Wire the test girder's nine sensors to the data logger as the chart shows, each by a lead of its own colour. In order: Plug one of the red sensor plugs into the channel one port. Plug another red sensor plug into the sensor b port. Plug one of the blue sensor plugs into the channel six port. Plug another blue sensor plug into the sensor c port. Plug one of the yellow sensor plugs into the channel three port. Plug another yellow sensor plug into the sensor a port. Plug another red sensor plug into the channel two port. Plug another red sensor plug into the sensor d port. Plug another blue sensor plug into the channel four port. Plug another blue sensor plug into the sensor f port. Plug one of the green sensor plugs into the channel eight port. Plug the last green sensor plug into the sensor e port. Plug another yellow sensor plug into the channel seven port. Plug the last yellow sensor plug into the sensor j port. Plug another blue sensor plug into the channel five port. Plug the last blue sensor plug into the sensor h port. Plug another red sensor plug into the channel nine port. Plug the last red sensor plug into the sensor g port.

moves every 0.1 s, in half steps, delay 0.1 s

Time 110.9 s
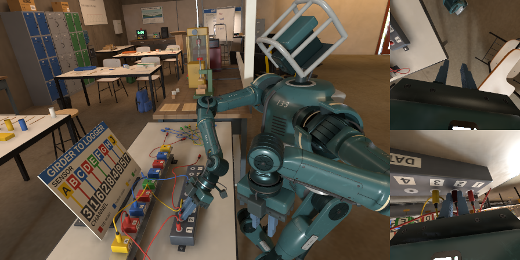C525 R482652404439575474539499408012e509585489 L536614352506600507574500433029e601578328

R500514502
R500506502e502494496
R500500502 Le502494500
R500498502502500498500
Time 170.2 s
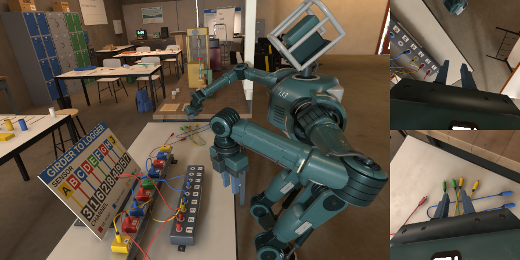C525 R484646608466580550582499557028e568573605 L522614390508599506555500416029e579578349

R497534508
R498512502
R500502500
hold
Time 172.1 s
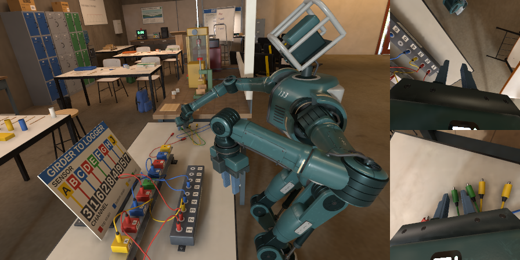C525 R468664613473579556590500544028e550588590 L522614390508599506555500416029e579578349

R500506502500500500472
hold
hold
hold
hold
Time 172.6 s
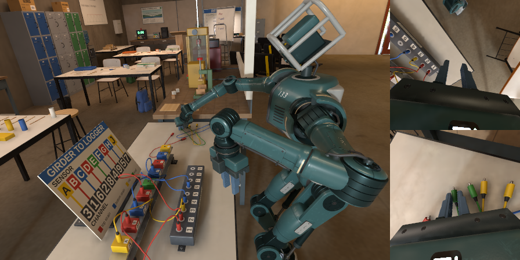C525 R467664613472578555589501545013e550588590 L522614390509599506555500416029e579578349

hold
R505498503
R506482501
R503450495498502498500
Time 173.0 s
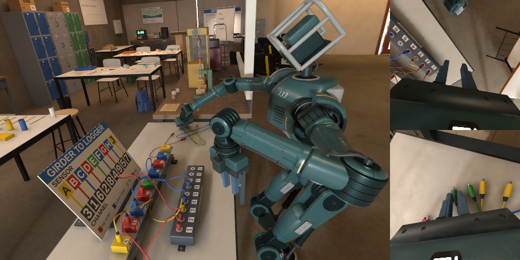C525 R468664613472578556590500544012e551588590 L522614390509599506555500416029e579578349

R502416488e510450517
R506398487496504499500e514440516
R510394486489510495500e514446512
R514396488481518493500e509452505
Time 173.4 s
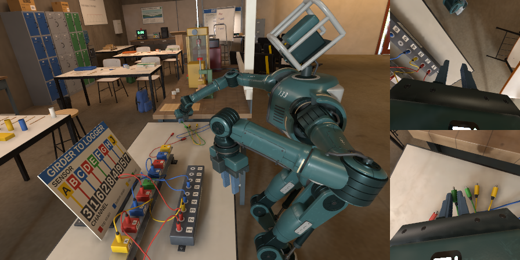C525 R469651612473579555590500544012e553578593 L522614390509599506555500416029e579578349

R516398488472524490500
R521406489464532487500
R523416489456538488500
R523422489453540492500
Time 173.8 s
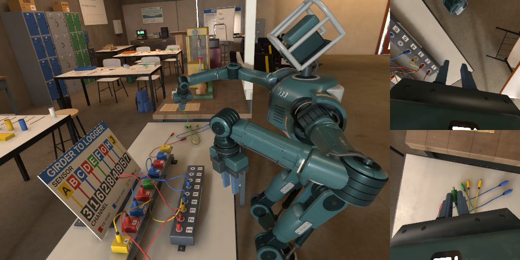C525 R473625609489591541597500526012e554569593 L522614390509599506555500416029e579578349

R525426491451542495500
R525424489451542499500
R523424489452540503500
R522424487452540506500
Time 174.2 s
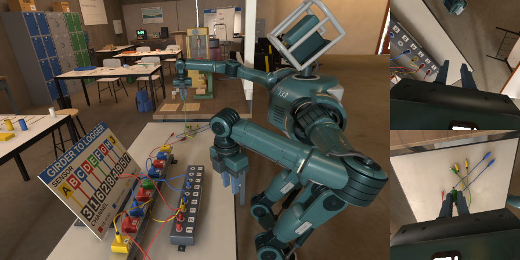C525 R478608607499600506600501495012e552565590 L522614390509599506555500416029e579578349

R520420485455542508500
R516416484457542512500
R511412480462540515500e545476536
R511408478466540517500e554478543
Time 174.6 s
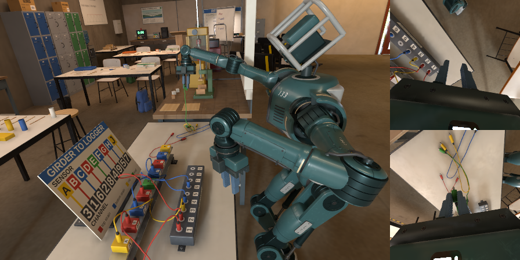C525 R483590603489595472593500464012e555561592 L522614390509599506555500416029e579578349

R509404477468538518500e556484541
R505404475470538520500
R502404473473538522500
R503402475475538524500
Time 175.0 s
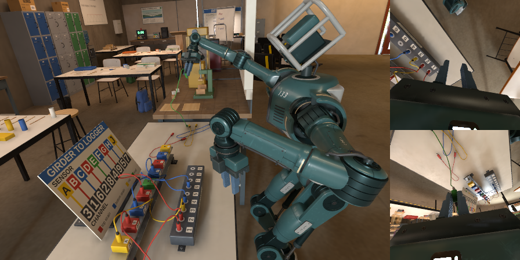C525 R485571599469585458581500441012e568557601 L522614390509599506555500416029e579578349

R503400475477538525500
R503402475479538527500e552494523
R503402475480538529500e549492520
R503402475482538531500e540494515
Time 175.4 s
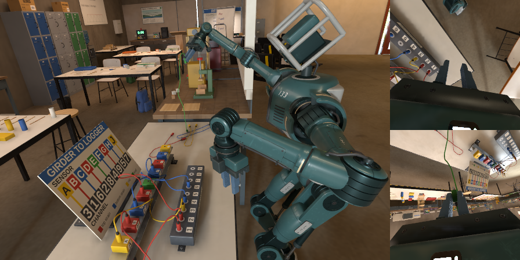C525 R486547593439566457557501418012e579556607 L522614390509599506555500416029e579578349

R501400476484538530500e531492508
R501410478488534528500e523488503
R502426482491528523500
R501450490494518517500
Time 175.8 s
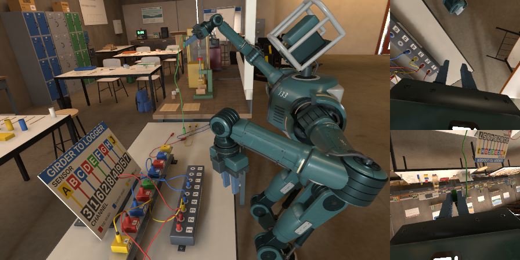C525 R487526587416546471533500405012e586554608 L522614390509599506555500416029e579578349

R499474496497510510500
R500492498
R500498500
hold
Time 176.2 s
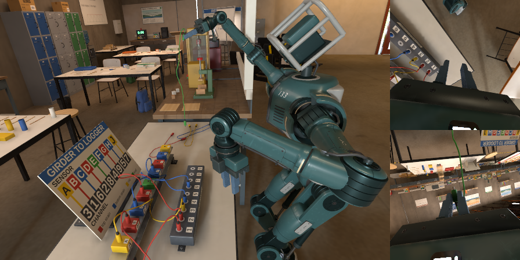C525 R487519585410537478523500403012e588553608 L522614390509599506555500416029e579578349

hold
hold
hold
hold
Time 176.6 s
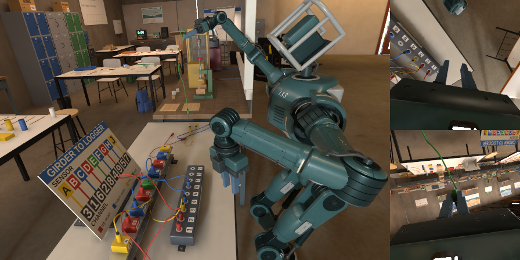C525 R487518586410537478524500403012e587553608 L522614390509599506555500416029e579578349

hold
hold
hold
hold
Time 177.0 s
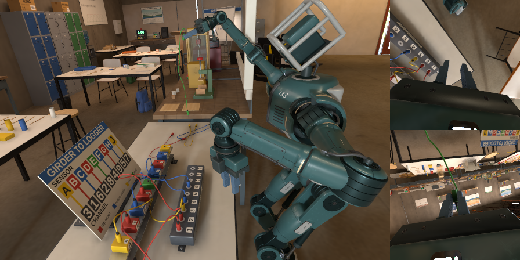C525 R487518586410538478524500403012e587553608 L522614390509599506555500416029e579578349

hold
hold
hold
hold
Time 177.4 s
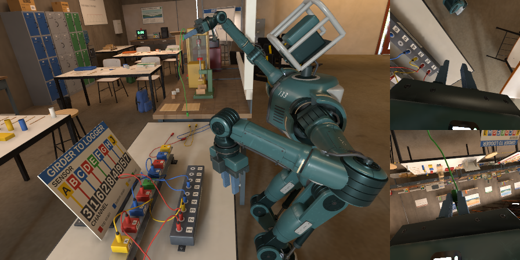C525 R487519585410538478524500403012e587553608 L522614390509599506555500416029e579578349

hold
hold
hold
hold
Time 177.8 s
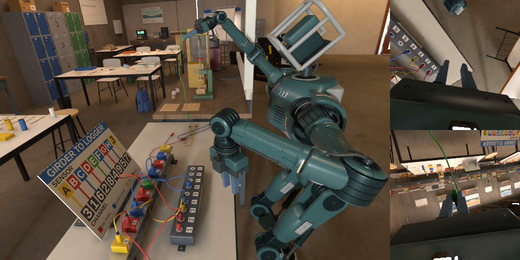C525 R487519585410538478524500403012e587553608 L522614390509599506555500416029e579578349

hold
hold
hold
hold
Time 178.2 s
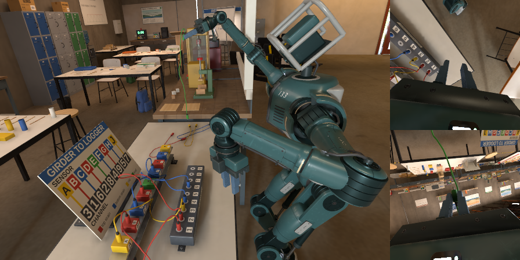C525 R487519585410538478524500403012e587553608 L522614390509599506555500416029e579578349

hold
hold
hold
hold
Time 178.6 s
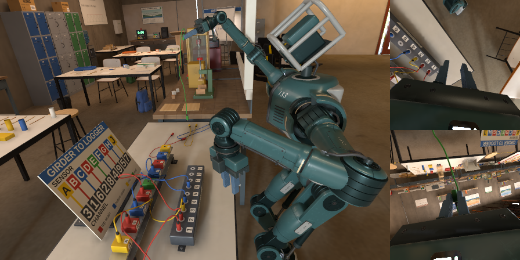C525 R487519585410538478524500403012e587553608 L522614390509599506555500416029e579578349

hold
hold
hold
hold
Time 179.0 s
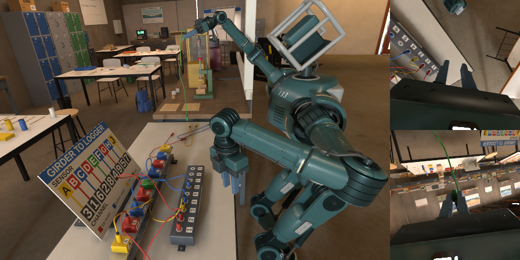C525 R487519586410538478524500403012e587553608 L522614390509599506555500416029e579578349

hold
hold
hold
hold
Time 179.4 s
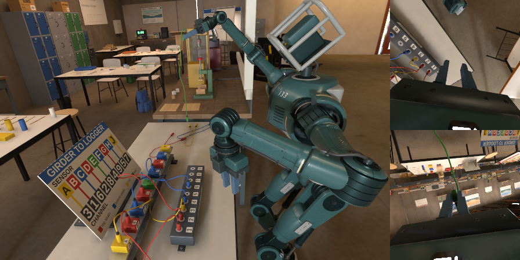C525 R487519586410538478524500403012e587553608 L522614390509599506555500416029e579578349

hold
hold
hold
hold
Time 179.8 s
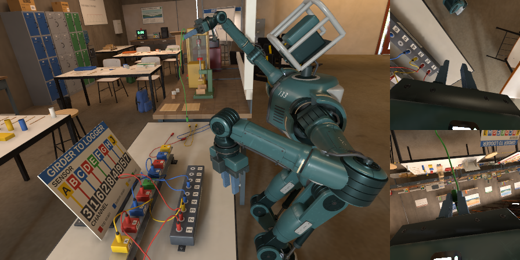C525 R487519586410538478524500403012e587553608 L522614390509599506555500416029e579578349

hold
hold
hold
hold
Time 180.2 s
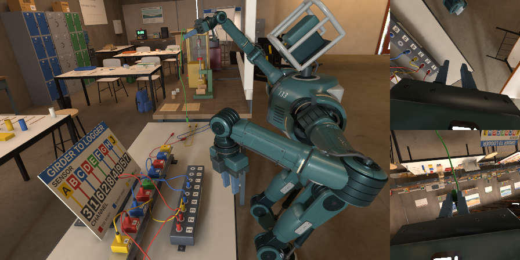C525 R487519585410538478524500403012e587553608 L522614390509599506555500416029e579578349

hold
hold
hold
hold
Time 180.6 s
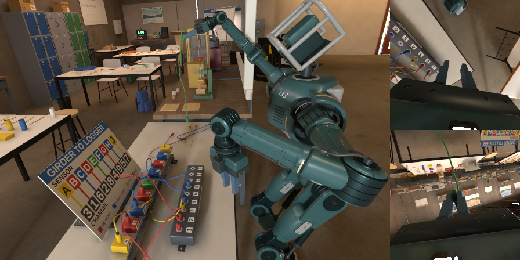C525 R487519585410538478524500403012e587553608 L522614390509599506555500416029e579578349

hold
hold
hold
hold
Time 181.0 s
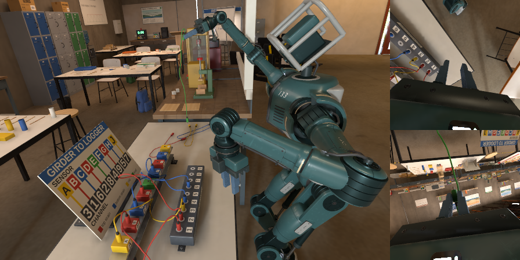C525 R487519585410538478524500403012e587553608 L522614390509599506555500416029e579578349

hold
hold
hold
hold
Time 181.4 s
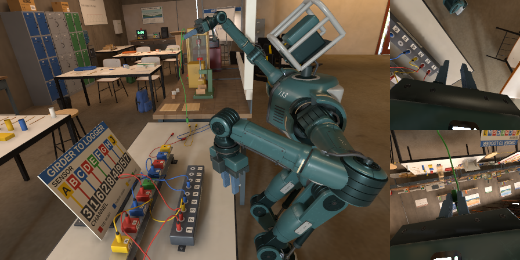C525 R487519586410538478524500403012e587553608 L522614390509599506555500416029e579578349

hold
hold
hold
hold
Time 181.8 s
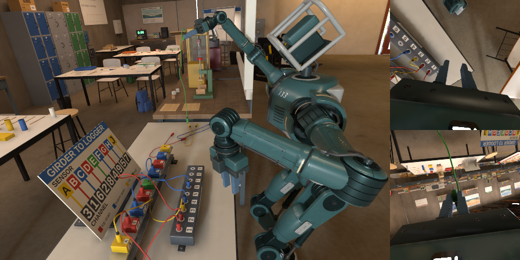C525 R487519585410538478524500403012e587553608 L522614390509599506555500416029e579578349

hold
hold
hold
R508510487500502500500
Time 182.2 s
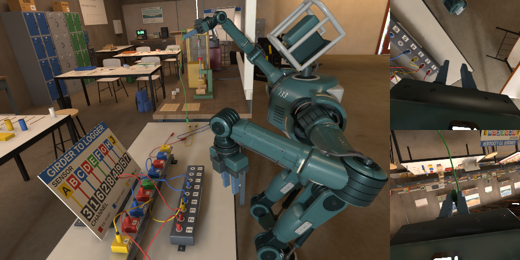C525 R487519585410538478524500403012e587553608 L522614390509599506555500416029e579578349

R520520469500506500500
R535534447500510498500
R548548425501512496500
R555556414501514496500
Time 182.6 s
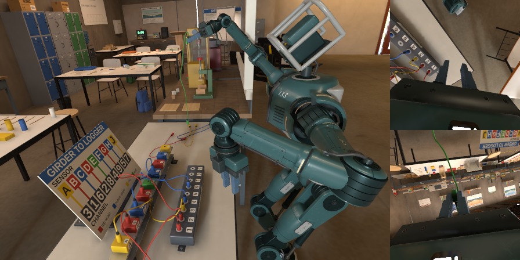C525 R492525577409538484518500402012e591555610 L522614390509599506555500416029e579578349

R557558414499514496500e521500505
R555558414499514494500e512490500
R553560412499514494500
R544564407499512494500
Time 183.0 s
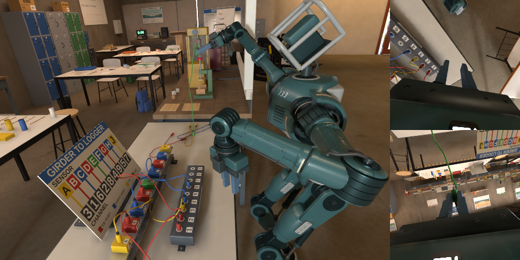C525 R503536560409541493508500400012e595556611 L522614390509599506555500416029e579578349

R534568409499508494500
R520574408499506494500
R508576410499502494500e448458463
R494580412501498492500
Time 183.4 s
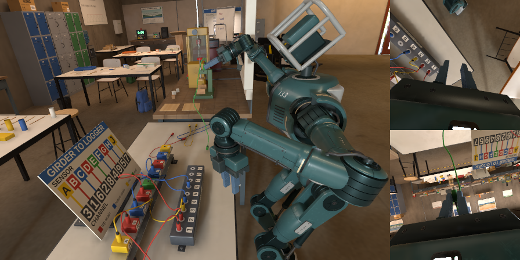C525 R511554538411545500500500400012e588549607 L522614390509599506555500416029e579578349

R482580414501496492500
R474582417499496494500
R471582419499494494500e421488436
R473582419499494494500
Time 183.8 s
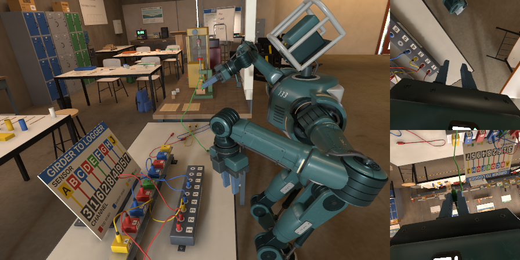C525 R507572519413550498502500400012e572543596 L522614390509599505555500416029e579578349

R473582417499494494500
R471582417499494492500
R471582419501494492500e431520423
R471582419501492494500e437528422
